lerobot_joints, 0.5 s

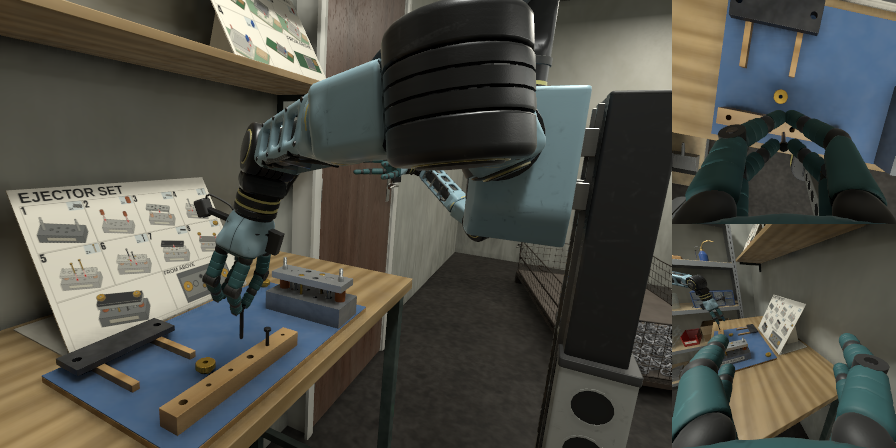R joints 11 30 32 100 -72 92 -147, 472 -319 1158, 46 89 -7, 89 -46 2, 112, tips 19 -66 131, 19 66 131, -19 66 131, -19 -66 131. L joints 62 99 -70 133 -105 70 -42, 385 374 998, 28 5 -96, 18 -98 0, 0, tips 19 8 131, 19 -5 130, -19 -12 132, -19 12 132. Torso joints 755. Base. Camera 5 774 1226, 46 -87 -20, -88 -47 4
{"right_j1.pos": 11.1, "right_j2.pos": 30.0, "right_j3.pos": 32.4, "right_j4.pos": 100.0, "right_j5.pos": -71.5, "right_j6.pos": 91.7, "right_j7.pos": -147.0, "right_grip.pos": 100, "right_thumb_x.pos": 18.6, "right_thumb_y.pos": -65.8, "right_thumb_z.pos": 131.2, "right_index_x.pos": 18.6, "right_index_y.pos": 65.7, "right_index_z.pos": 131.2, "right_middle_x.pos": -18.6, "right_middle_y.pos": 65.7, "right_middle_z.pos": 131.2, "right_ring_x.pos": -18.6, "right_ring_y.pos": -65.7, "right_ring_z.pos": 131.2, "left_j1.pos": 61.7, "left_j2.pos": 98.9, "left_j3.pos": -70.4, "left_j4.pos": 132.9, "left_j5.pos": -105.1, "left_j6.pos": 69.8, "left_j7.pos": -41.5, "left_grip.pos": 0, "left_thumb_x.pos": 18.7, "left_thumb_y.pos": 7.7, "left_thumb_z.pos": 130.6, "left_index_x.pos": 18.6, "left_index_y.pos": -5.2, "left_index_z.pos": 130.5, "left_middle_x.pos": -18.6, "left_middle_y.pos": -12.1, "left_middle_z.pos": 131.5, "left_ring_x.pos": -18.6, "left_ring_y.pos": 11.9, "left_ring_z.pos": 131.7, "t1.pos": 755.0, "forward.pos": 0.0, "left.pos": 0.0, "turn_left.pos": 0.0}

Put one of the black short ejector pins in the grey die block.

{"right_j1.pos": 11.1, "right_j2.pos": 30.0, "right_j3.pos": 32.4, "right_j4.pos": 100.0, "right_j5.pos": -71.5, "right_j6.pos": 91.7, "right_j7.pos": -147.0, "right_grip.pos": 100, "right_thumb_x.pos": 18.6, "right_thumb_y.pos": -65.8, "right_thumb_z.pos": 131.2, "right_index_x.pos": 18.6, "right_index_y.pos": 65.7, "right_index_z.pos": 131.2, "right_middle_x.pos": -18.6, "right_middle_y.pos": 65.7, "right_middle_z.pos": 131.2, "right_ring_x.pos": -18.6, "right_ring_y.pos": -65.7, "right_ring_z.pos": 131.2, "left_j1.pos": 63.8, "left_j2.pos": 75.2, "left_j3.pos": -65.8, "left_j4.pos": 137.5, "left_j5.pos": -108.6, "left_j6.pos": 84.3, "left_j7.pos": -35.1, "left_grip.pos": 0, "left_thumb_x.pos": 18.7, "left_thumb_y.pos": 5.7, "left_thumb_z.pos": 129.9, "left_index_x.pos": 18.6, "left_index_y.pos": -1.7, "left_index_z.pos": 129.0, "left_middle_x.pos": -18.6, "left_middle_y.pos": -5.4, "left_middle_z.pos": 129.3, "left_ring_x.pos": -18.6, "left_ring_y.pos": 5.1, "left_ring_z.pos": 129.4, "t1.pos": 755.0, "forward.pos": -0.1, "left.pos": 0.2, "turn_left.pos": 0.0}
